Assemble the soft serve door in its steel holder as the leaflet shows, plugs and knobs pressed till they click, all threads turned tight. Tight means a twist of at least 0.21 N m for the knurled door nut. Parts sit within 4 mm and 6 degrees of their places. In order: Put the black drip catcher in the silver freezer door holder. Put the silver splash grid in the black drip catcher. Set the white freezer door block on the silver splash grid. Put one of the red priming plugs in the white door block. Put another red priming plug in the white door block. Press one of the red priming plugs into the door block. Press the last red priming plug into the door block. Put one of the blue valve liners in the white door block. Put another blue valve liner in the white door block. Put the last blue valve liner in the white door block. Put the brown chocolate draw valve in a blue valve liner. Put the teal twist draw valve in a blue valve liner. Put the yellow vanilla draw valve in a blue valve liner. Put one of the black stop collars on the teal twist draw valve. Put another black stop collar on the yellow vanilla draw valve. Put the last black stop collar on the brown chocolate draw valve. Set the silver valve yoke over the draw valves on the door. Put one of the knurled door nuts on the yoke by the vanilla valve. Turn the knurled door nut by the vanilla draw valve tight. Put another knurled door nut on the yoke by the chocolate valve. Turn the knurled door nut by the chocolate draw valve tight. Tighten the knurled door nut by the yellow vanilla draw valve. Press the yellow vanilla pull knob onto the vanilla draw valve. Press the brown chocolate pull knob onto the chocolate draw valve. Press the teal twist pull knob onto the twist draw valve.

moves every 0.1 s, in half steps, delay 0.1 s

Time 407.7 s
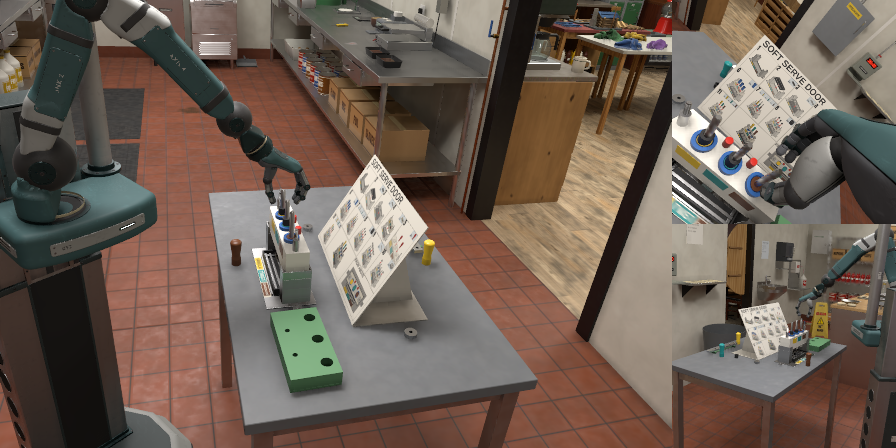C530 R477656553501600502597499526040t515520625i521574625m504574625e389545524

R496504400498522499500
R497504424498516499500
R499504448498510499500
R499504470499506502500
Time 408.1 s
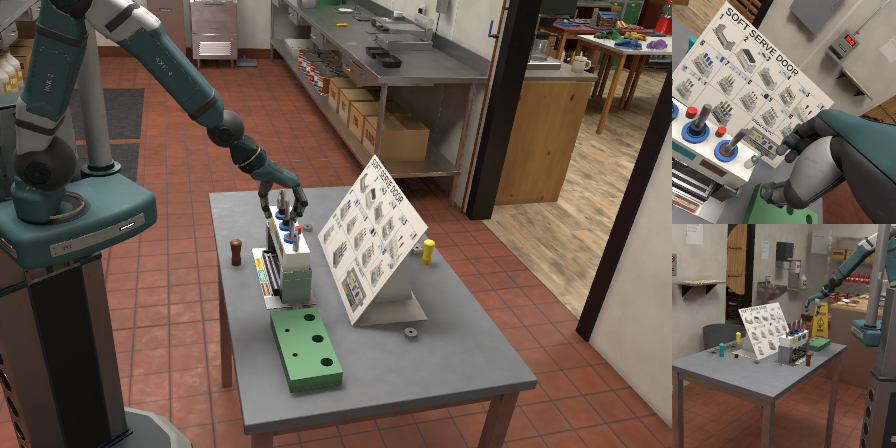C530 R477656536502600502599498512040t515520625i521574625m504574625e386543519

R499502485
hold
hold
hold
hold
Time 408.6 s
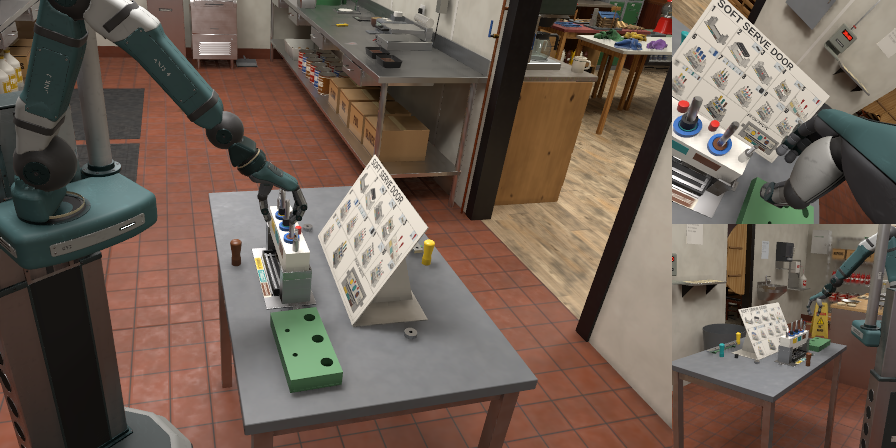C530 R477656533501600501599499510040t515520625i521574625m504574625e385543518

B500500499
B500500492
B500500480
R501502498 B500500465
B500500452
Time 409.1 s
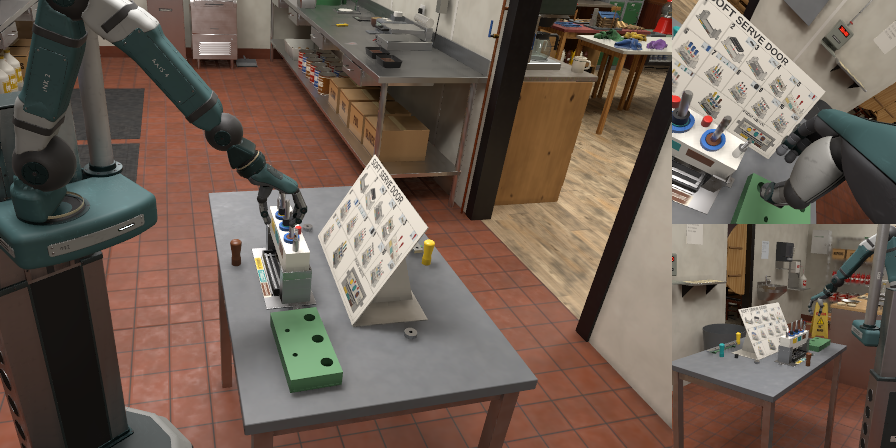C530 R477656528501600501600499506040t515520625i521574625m504574625e385543517

R501502498 B500500442
R499502498 B500500433
B500500427
R498502498500500498500 B500500424
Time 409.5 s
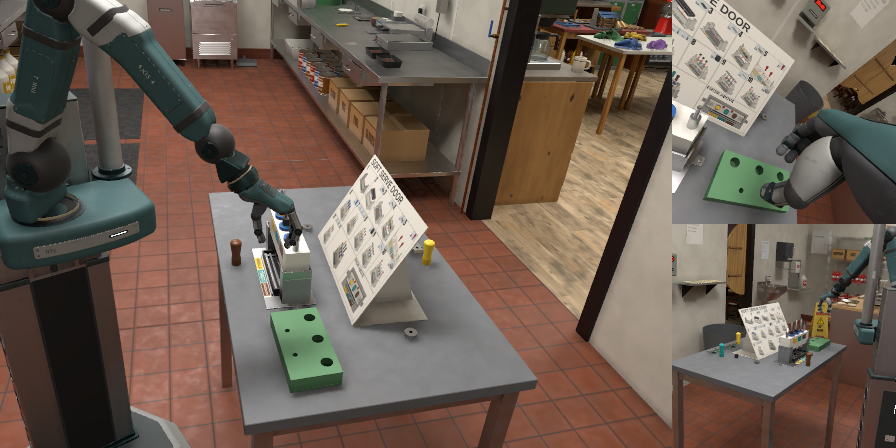C530 R476656505501600501599499488040t515520625i521574625m504574625e384543511

B500500423
B500500425
B500500430
B500500437
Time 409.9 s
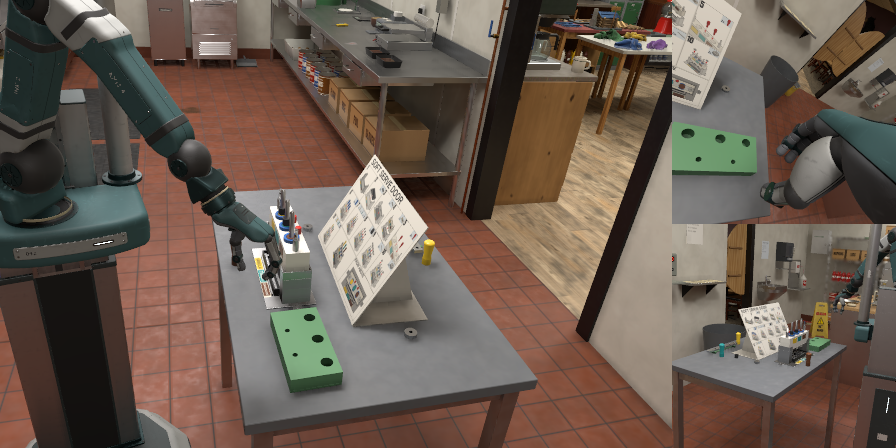C530 R468656477502600500594498467040t515520625i521574625m504574625e379543504

B500500446
R500502500 B500500458
B500500471
R500502502 B500500485
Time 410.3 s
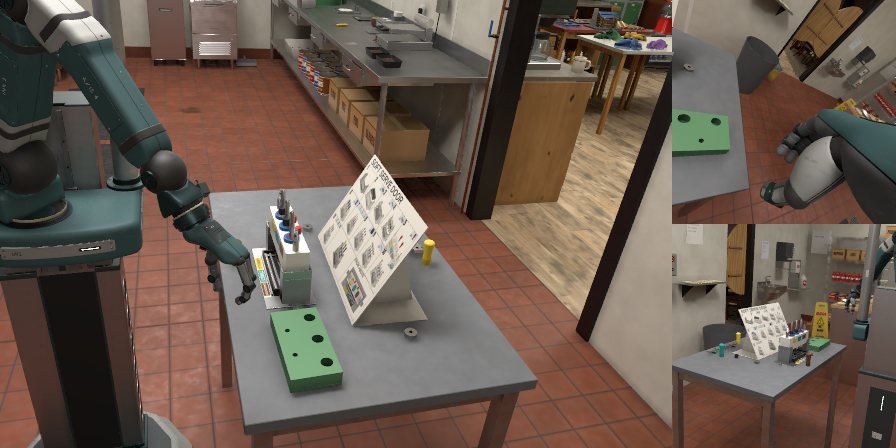C530 R460656461502600500588498453040t515520625i521574625m504574625e376543500

R500500502 B497500496
R500500502 B490500501
B480500501
B470500500
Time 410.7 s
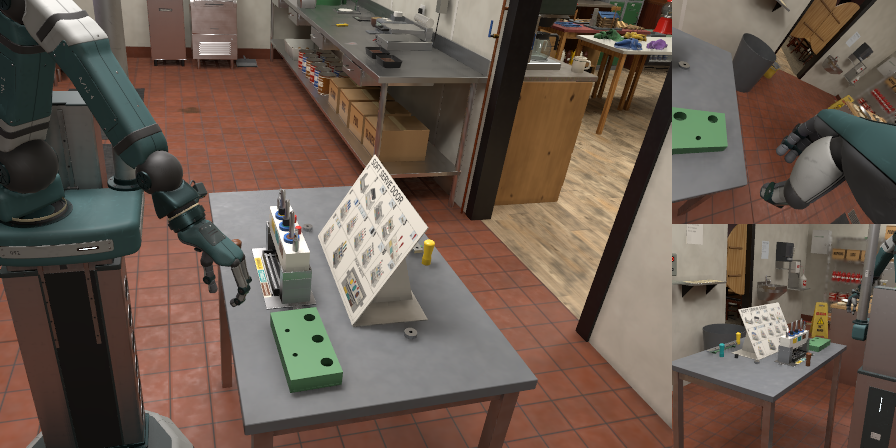C530 R458656461502600500588498452040t515520625i521574625m504574625e375543501

B460500500
B451500500
B444500500
B439500500
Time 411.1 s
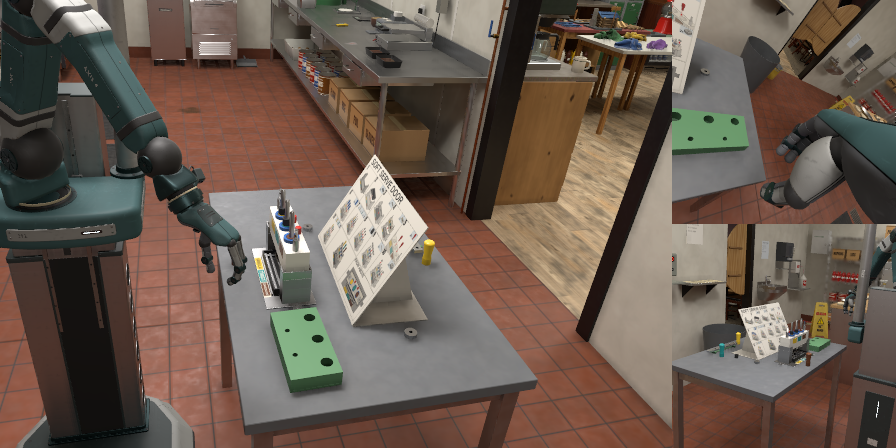C530 R454656479502600500588498452040t515520625i521574625m504574625e371543516

R500502500 B434500499
B431500499
B430500499
B431500499
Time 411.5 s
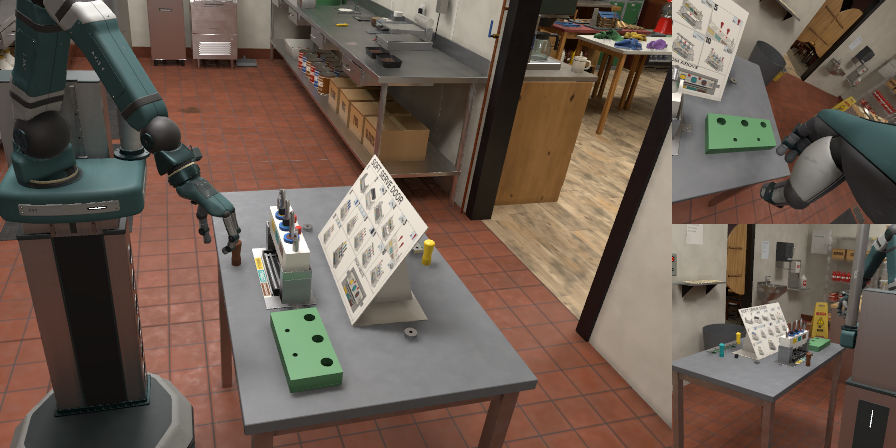C530 R447656506502600500587498452040t515520625i521574625m504574625e364543543

B433500499
B436500499
B441500499
B448500499
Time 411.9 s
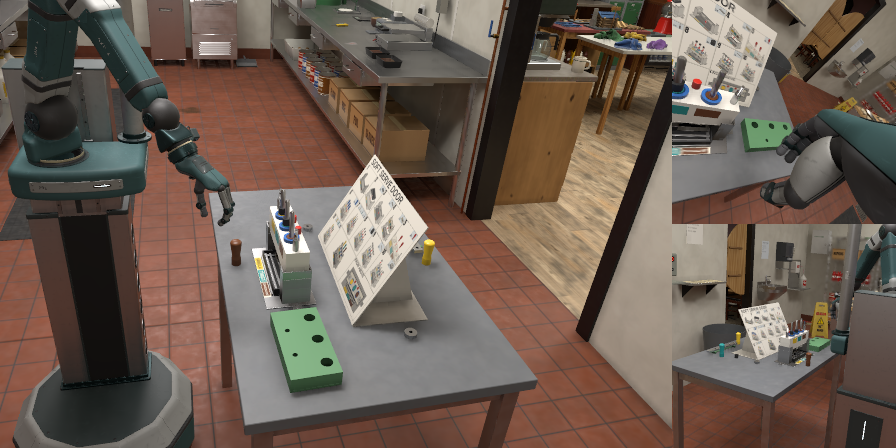C530 R440656533502600500587498451040t515520625i521574625m504574625e357543570

B456500500
B465500500
B474500500
B484500500
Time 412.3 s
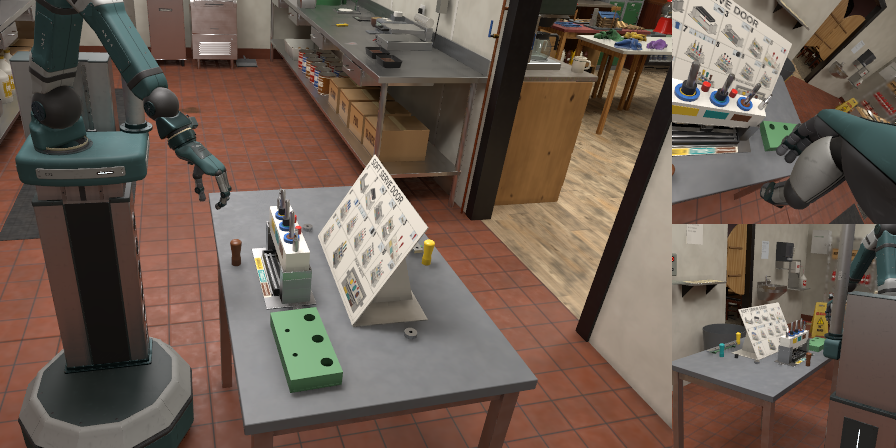C530 R435656550502600500587498451040t515520625i521574625m504574625e352543589

B494500501
B500500506
B501500516
B500500527
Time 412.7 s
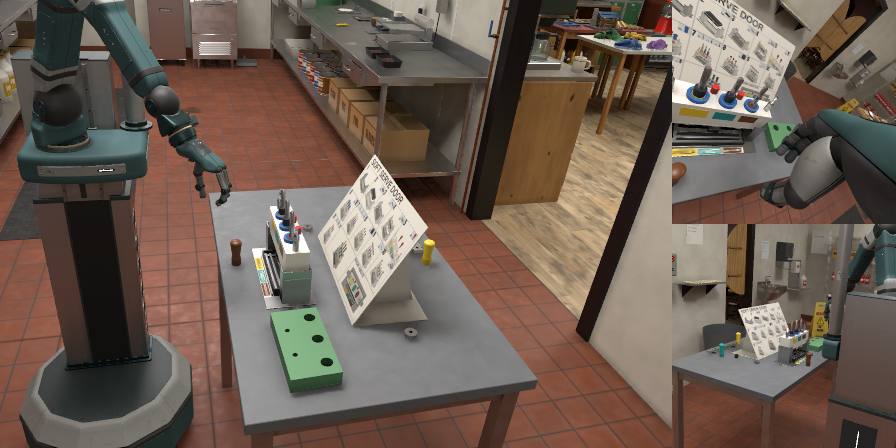C530 R436656553502600500588498452040t515520625i521574625m504574625e352543593

B500500538
R500502502 B500500547
R500502500 B500500555
R500502502 B500500562
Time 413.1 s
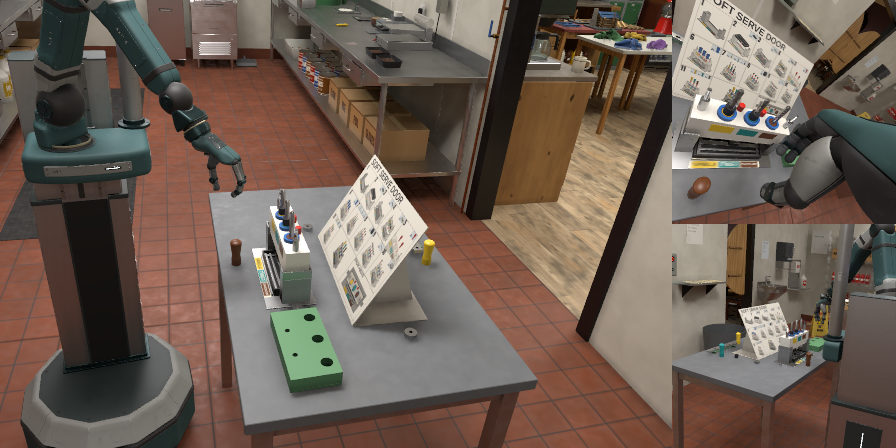C530 R443656567502600501593498463040t515520625i521574625m504574625e354543596

B500500569
B500500574
B500500578
B500500581
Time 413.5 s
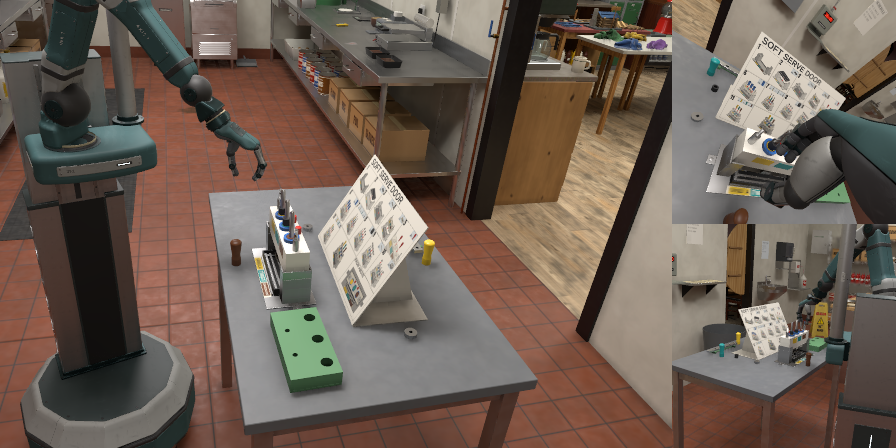C530 R451656593502600501599498483040t515520625i521574625m504574625e358543602

B500500582
B500500582
B500500581
B500500578
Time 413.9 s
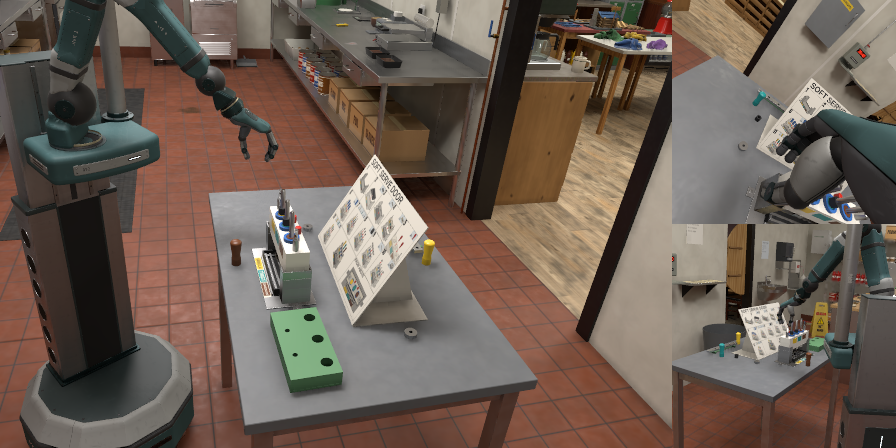C530 R454656623502600501600498507040t515520625i521574625m504574625e361543610

B500500574
B500500568
B500500561
B500500553
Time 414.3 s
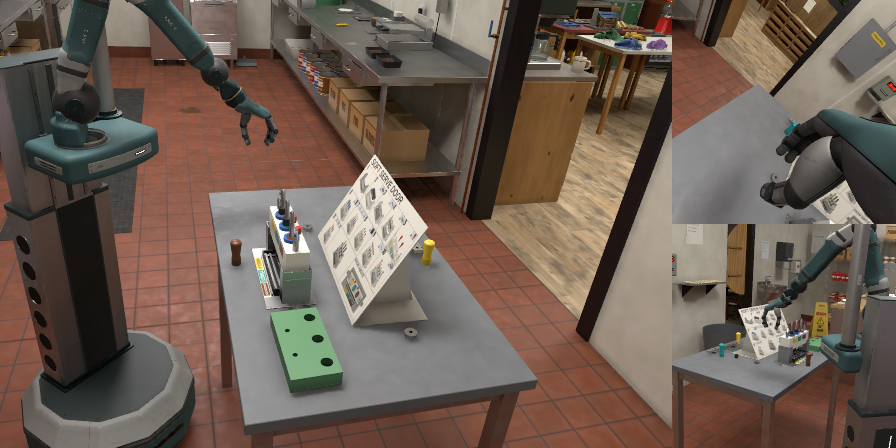C530 R450656650501600502596498528040t515520625i521574625m504574625e363543618

B500500545
B500500536
B500500526
R501502498 B500500515
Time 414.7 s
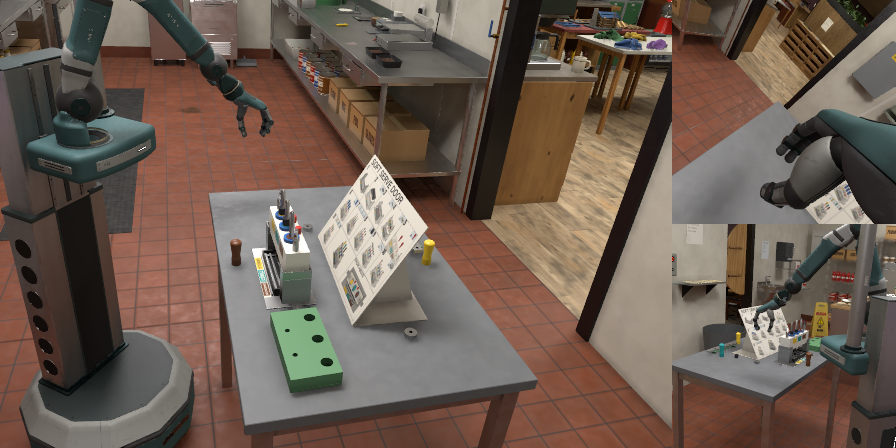C530 R445656665501600502592498540040t515520625i521574625m504574625e362543623

hold
R500502497
hold
hold
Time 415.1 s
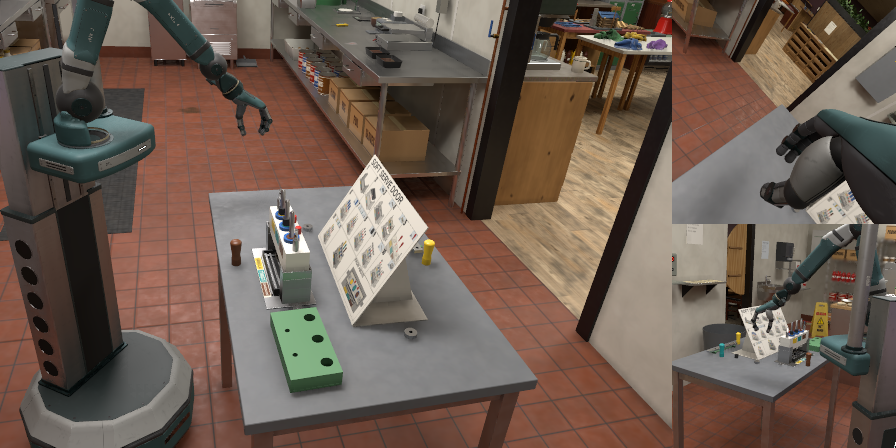C530 R444656667501600502591498541040t515520625i521574625m504574625e362543624

hold
R515510494500502500500
R536520485500506500500
R566534474500512500500
R591546466500514500500
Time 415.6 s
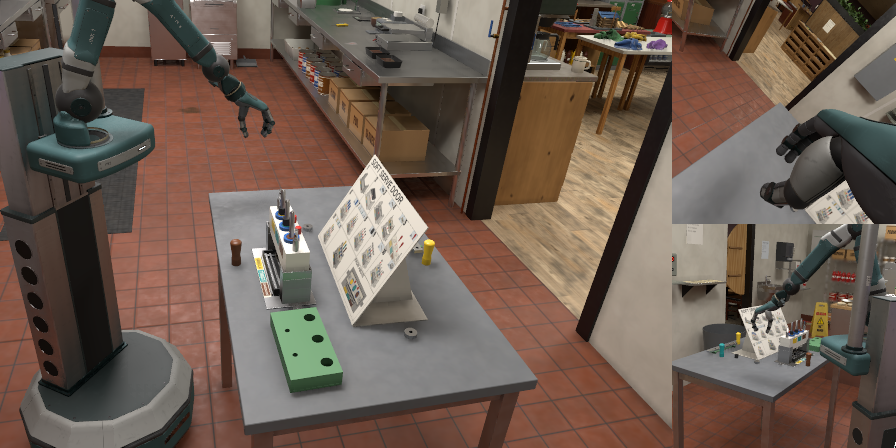C530 R448658666501600502592498539040t515520625i521574625m504574625e366544625

R604554459500516500500
R609556456500516500500
R611558454498514499500
R611558454498512499500
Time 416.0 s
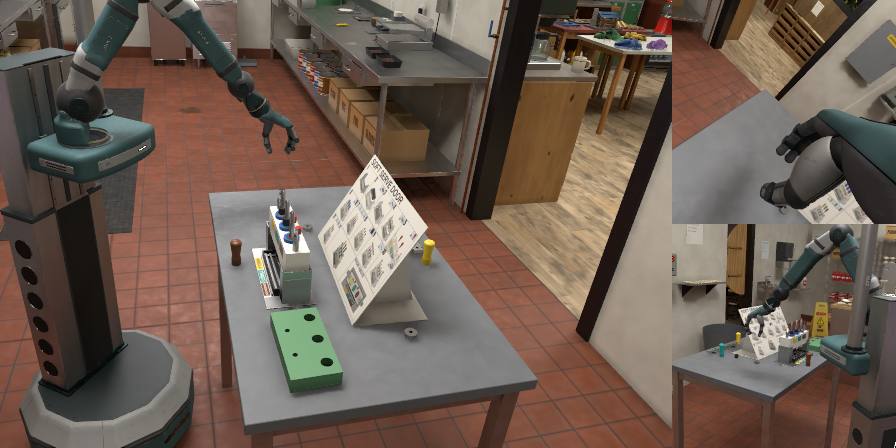C530 R468668659500600502596499529040t515520625i521574625m504574625e384553627

R611558454498512499500
R612556452500512497500
R612556452500512497500
R611556454500510497500
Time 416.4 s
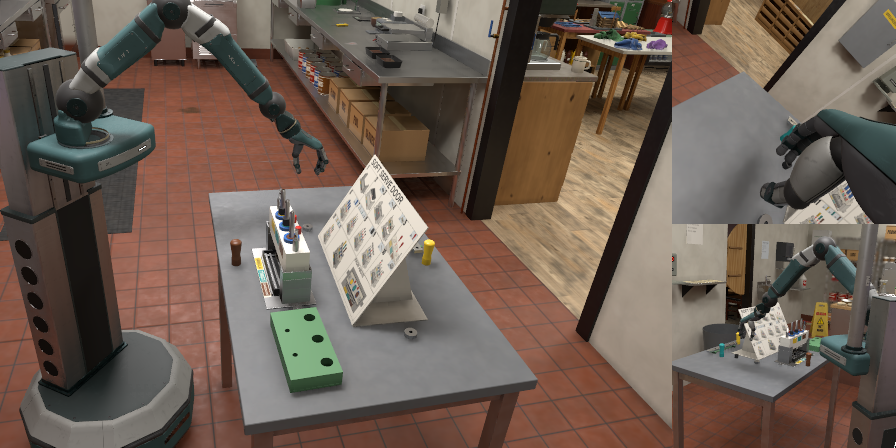C530 R492680650500600501598500520040t515520625i521574625m504574625e402567627

R609558456498508499500
R607558456498508499500
R594556461500508497500
R575550469500506497500
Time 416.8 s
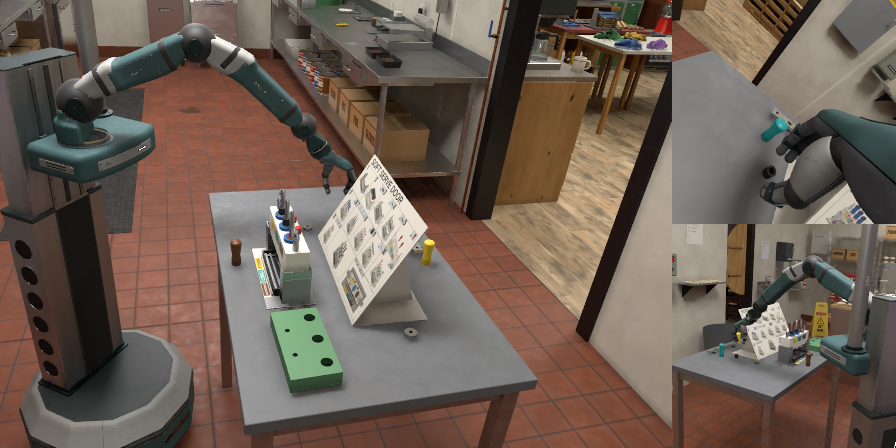C530 R515692642499600500599501514040t515520625i521574625m504574625e416588624

R548540477500504497500
R524530486
R508516494
hold
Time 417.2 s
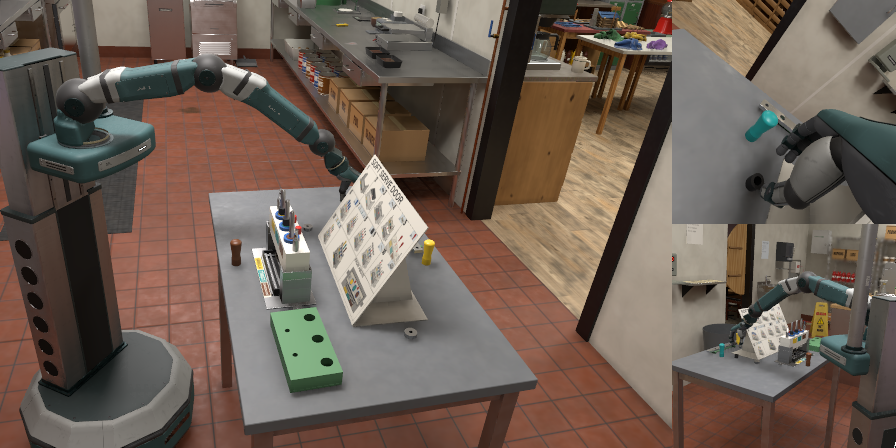C530 R526700637500600500599500510040t515520625i521574625m504574625e422604622

R500502500
R500502500
hold
hold
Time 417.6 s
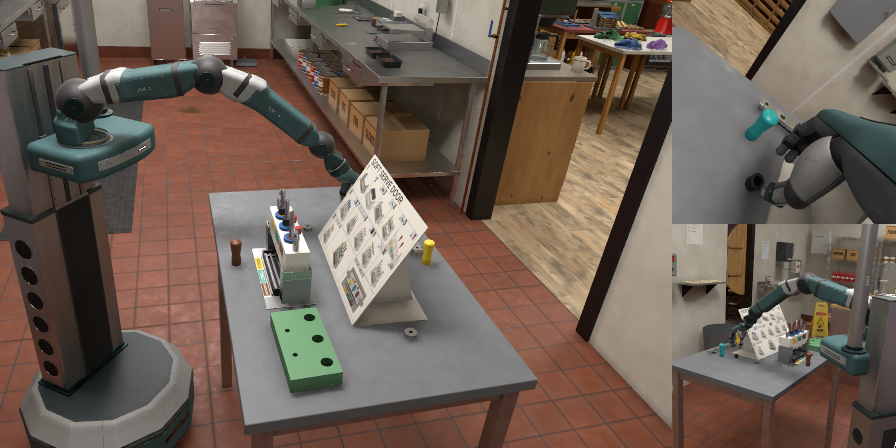C530 R527701637500600500599500510040t515520625i521574625m504574625e422604622

hold
R500500503
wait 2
R500502500
hold
R500512500
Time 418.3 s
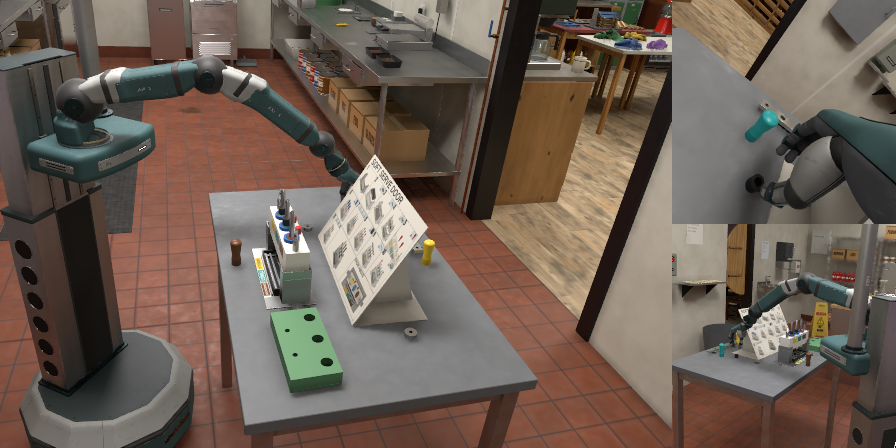C530 R527701637501600500599499511040t515520625i521574625m504574625e422604622

R498530499
R500546497t501504500i500498500m500499500
R500558497t501508498i500495499m500497499
R500554497t500503500i500498500m500499500
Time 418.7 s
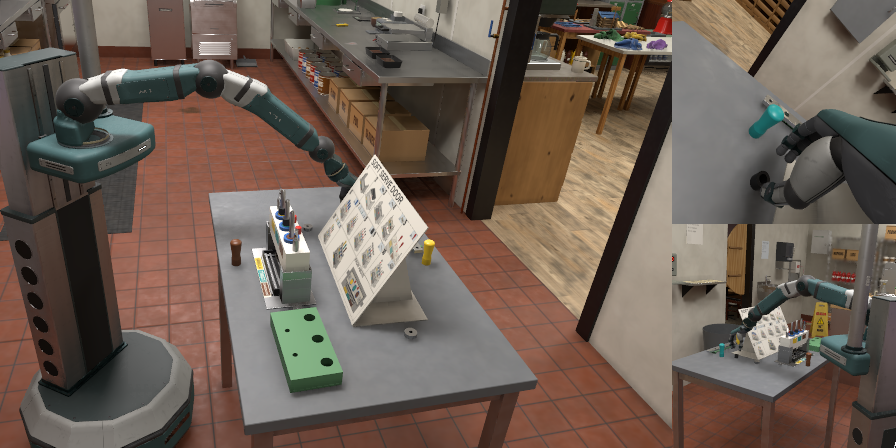C530 R527706637500600500599500510039t515520625i521574625m504574625e423608622

R498542499t500505499i500497499m500498499
R498524499t500499500i501500500m501500500
Rt500497500i500501500m500499500
R500504500
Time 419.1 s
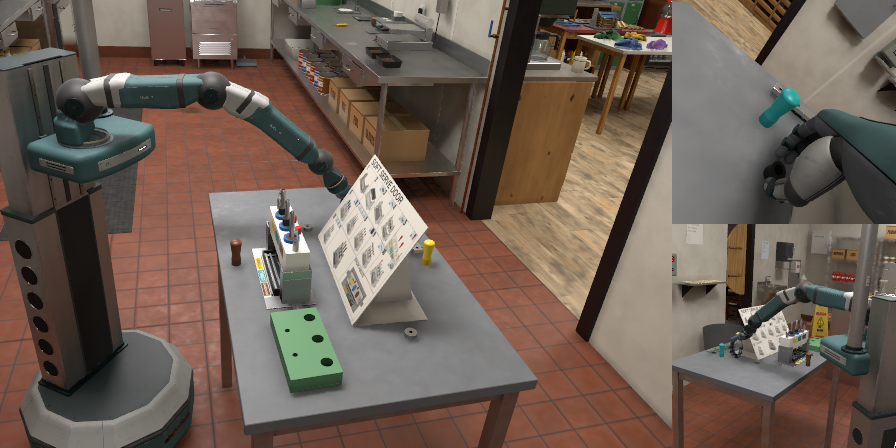C530 R527715637500600500599500510030t515526624i521570625m504572625e424615622

hold
Rt500503500i500496500m500496500
hold
Rm500496500
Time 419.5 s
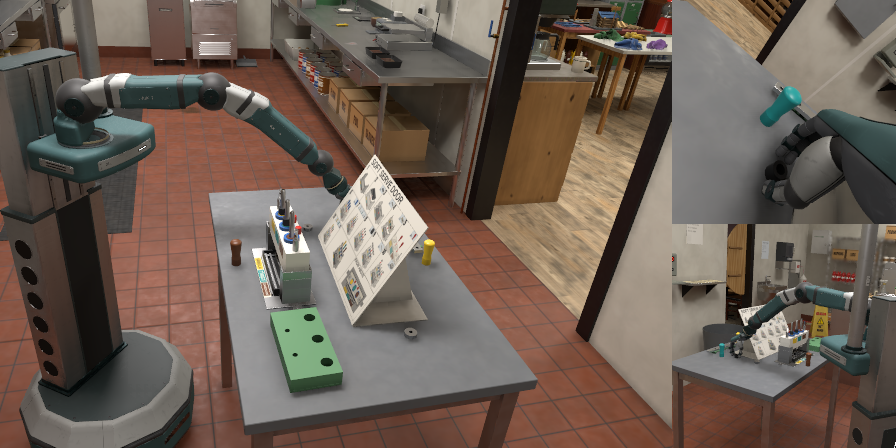C530 R527715637501600500599499510033t515523624i521571625m504571625e424615622

Rt500503500i500496500m500496500
Rm500496500
Rt500503500i500496500m500496500
Rt500503500i500496500m500496500
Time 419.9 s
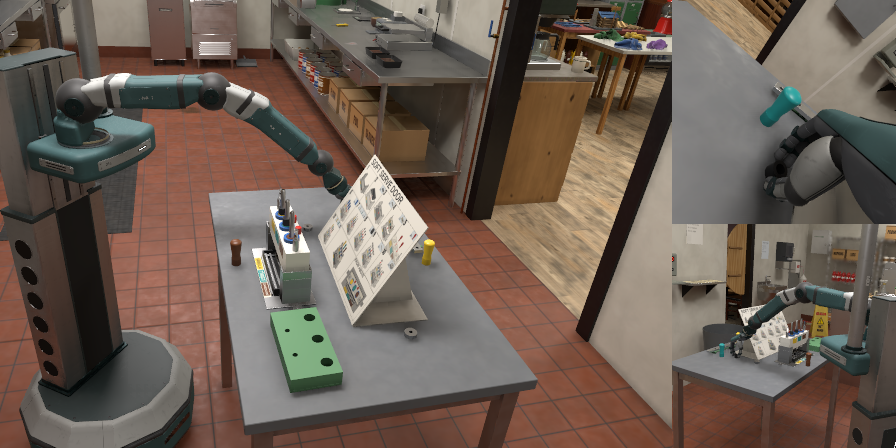C530 R527715637501600500599499510023t515527624i521565625m504565625e424615622

Rt500503500i500496500m500496500
Rt500503500i500496500m500496500
Rt500498500i500501500m500496500
Rt499500500i500499500m501500500
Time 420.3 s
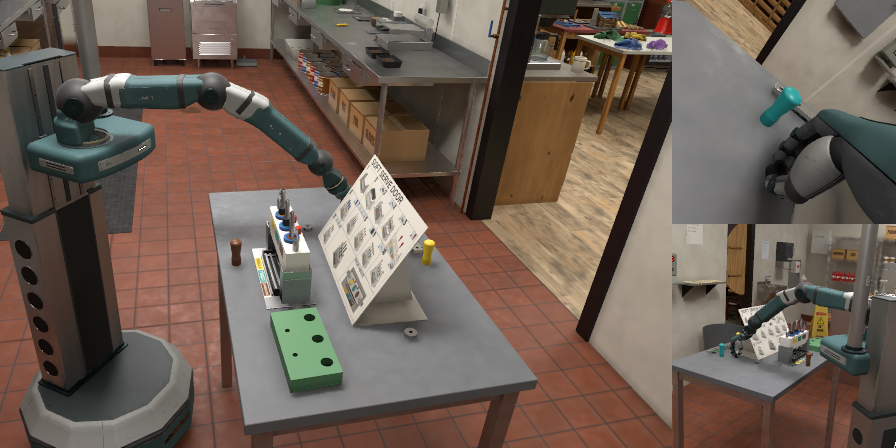C530 R527715637501600500599499510018t516529624i521562625m504561625e424615622

Rt500505499i500497499m500500499
Rt500509498i500495499m500500499
Rt501505499i500497499
Rt500504499m500498500
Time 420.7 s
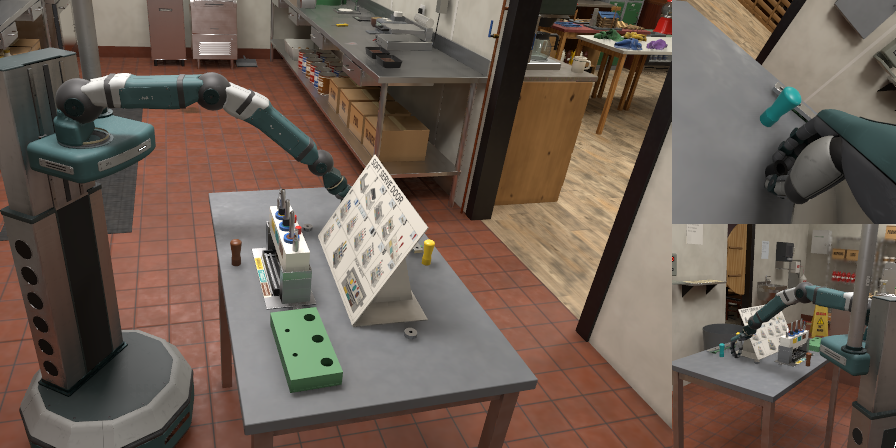C530 R527715637501600500599499510016t515530624i521561625m504561625e424615622

Rt501505499i500496499
Rt501506499i500495499
Rt501507499m500498499
Rm500497499
